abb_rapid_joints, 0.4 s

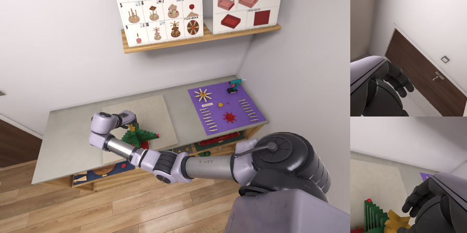R joints 38 -13 58 -47 -96 87, 606 -259 320, 0 0 -100, 9 -100 0, 25, tips 15 28 123, 22 67 125, 5 68 125, -11 40 61, -27 38 56. L joints -14 9 135 0 -40 0, 479 295 445, 69 8 -72, -73 12 -68, 42, tips 15 -18 124, 23 -76 125, 5 -75 125, -13 -76 122, -34 -76 109. Torso joints 745. Base. Head -60 58. Camera 195 -60 994, 27 -46 -84, -87 -50 0
T_ROB_R: MoveAbsJ [38.2,-12.5,57.8,-46.9,-96.1,87.4], vmax, fine, tool0;
T_ROB_R: g_MoveTo 24.7;
T_ROB_R: Set_thumb [14.6,27.6,123.4];
T_ROB_R: Set_index [22.2,66.8,124.9];
T_ROB_R: Set_middle [5.0,67.9,124.7];
T_ROB_R: Set_ring [-11.4,40.1,61.5];
T_ROB_R: Set_little [-27.2,38.2,56.0];
T_ROB_L: MoveAbsJ [-14.2,8.6,134.7,-0.1,-40.4,0.2], vmax, fine, tool0;
T_ROB_L: g_MoveTo 42.3;
T_ROB_L: Set_thumb [15.2,-18.1,124.2];
T_ROB_L: Set_index [23.1,-75.6,125.2];
T_ROB_L: Set_middle [5.0,-75.3,125.1];
T_ROB_L: Set_ring [-13.4,-76.3,121.8];
T_ROB_L: Set_little [-34.2,-76.5,109.4];
Set_torso [744.9];
Set_base [0.0,0.0,0.0];
Set_head [-60.2,57.6];

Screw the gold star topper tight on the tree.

T_ROB_R: MoveAbsJ [25.3,-9.3,83.3,-28.9,-77.4,32.5], vmax, fine, tool0;
T_ROB_R: g_MoveTo 25.5;
T_ROB_R: Set_thumb [14.7,26.9,123.5];
T_ROB_R: Set_index [22.6,66.3,124.6];
T_ROB_R: Set_middle [5.0,68.0,124.2];
T_ROB_R: Set_ring [-11.4,39.8,65.8];
T_ROB_R: Set_little [-27.4,37.7,58.6];
T_ROB_L: Set_thumb [15.3,-18.0,124.2];
T_ROB_L: Set_index [22.9,-75.2,125.2];
T_ROB_L: Set_middle [5.0,-74.8,125.3];
T_ROB_L: Set_ring [-13.7,-76.0,121.7];
T_ROB_L: Set_little [-34.4,-76.3,109.5];
Set_base [0.1,0.1,0.0];
